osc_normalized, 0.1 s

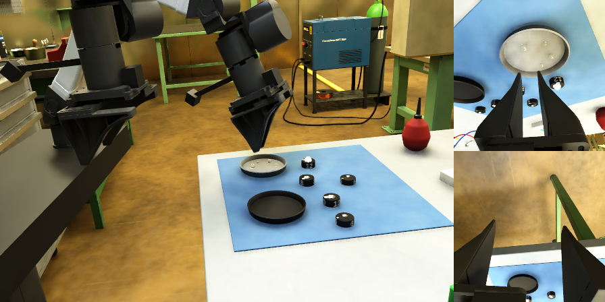R 272 -29 113, 6 0 -100, 6 100 0, 75. L 510 116 52, 38 -15 -91, 38 93 0, 18. Camera 522 -579 312, -9 93 -36, 99 7 -7

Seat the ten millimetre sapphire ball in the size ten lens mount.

[0.000, 0.000, 0.000, 0.000, 0.000, 0.000, -1.00, -0.021, 0.007, -0.038, 0.007, 0.017, -0.001, 0.51]
